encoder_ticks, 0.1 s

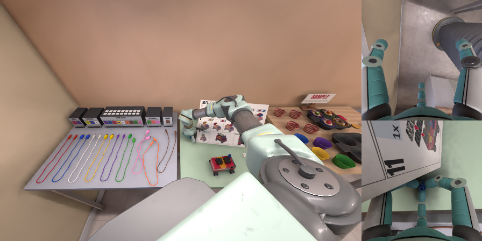R joints 70 42 -110 72 -128 74 94, 514 -387 9, -1 -23 -97, -29 93 -22, 16, tips 0 -16 132, 14 8 133, -14 8 133. L joints 128 86 -94 131 -127 150 -88, 269 408 429, 0 0 -100, 25 -97 0, 142, tips 0 82 147, 71 -41 147, -71 -41 147. Torso joints 467. Base. Head -31 45. Camera 95 -41 725, 60 -36 -71, -51 -86 0
2848,2520,799,2869,588,2894,3115,16,0,-16,132,14,8,133,-14,8,133,3503,3032,984,3535,604,3760,1048,142,0,82,147,71,-41,147,-71,-41,147,467,0,0,2048,1696,2561

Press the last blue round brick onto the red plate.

2848,2520,799,2869,588,2894,3114,7,0,-12,132,9,5,132,-10,5,133,3503,3032,983,3535,605,3760,1048,142,0,82,147,71,-41,147,-71,-41,147,467,0,0,2048,1695,2561
